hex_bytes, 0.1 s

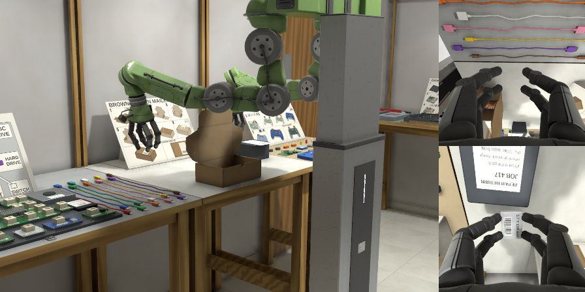R 65 393 2441, 0 100 0, -64 0 -77, 32, tips 18 -24 146, 18 24 146, -18 24 146, -18 -24 146. L -251 344 1865, 14 98 15, -73 0 68, 34, tips 18 25 146, 18 -25 147, -18 -25 147, -18 25 146. Base. Camera 500, 0 18 98, 100 0 0

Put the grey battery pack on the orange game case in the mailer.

80A8027FA7FF7F8800DCE8008008008008008008008008008008008008007F77FD7F8801802BB78008008008008008008008008008008008006AE852800
